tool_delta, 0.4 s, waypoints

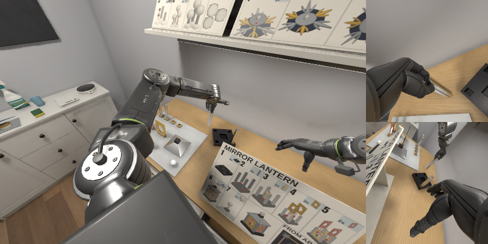R 411 423 242, 0 100 0, -45 0 89, 81, tips 13 -10 103, 18 89 104, 3 90 105, -11 90 102, -24 88 86. L 184 485 611, 0 100 0, -28 0 -96, 9, tips 13 -30 104, 17 -54 106, 4 -48 105, -10 -45 102, -23 -47 91. Base. Head 52 44. Camera 664, 0 69 72, 100 0 0

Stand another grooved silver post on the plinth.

R500500500t500500500 L609498498500500483491t502487496i499512496m500502499r500500500l500500500 B500500500
